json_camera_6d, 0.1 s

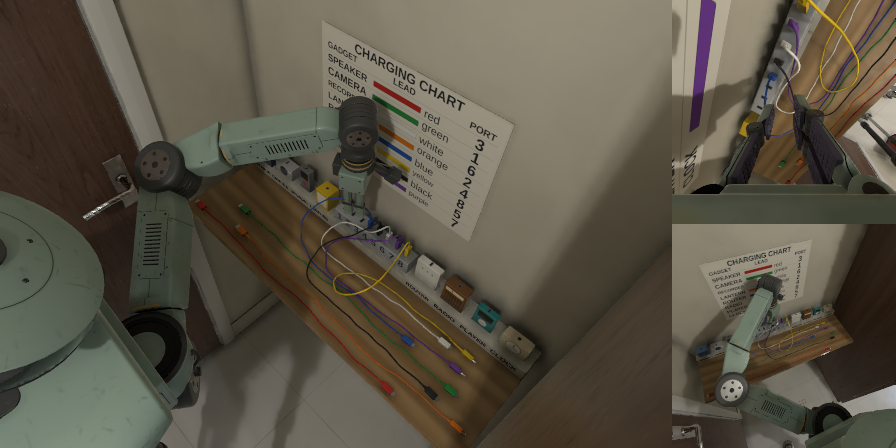R 45 -47 1026, 3 51 86, -32 82 -48, 24. Base. Camera 960, 1 -62 -79
{"arm": {"position": [0.045, -0.047, 1.026], "rotation": [0.948, 0.262, -0.183, -0.318, 0.820, -0.476], "gripper": 0.024}, "base": [0.000, 0.000, 0.000]}

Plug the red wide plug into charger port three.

{"arm": {"position": [-0.001, -0.057, 1.026], "rotation": [0.996, -0.072, -0.049, 0.035, 0.843, -0.537], "gripper": 0.024}, "base": [0.000, 0.000, 0.000]}
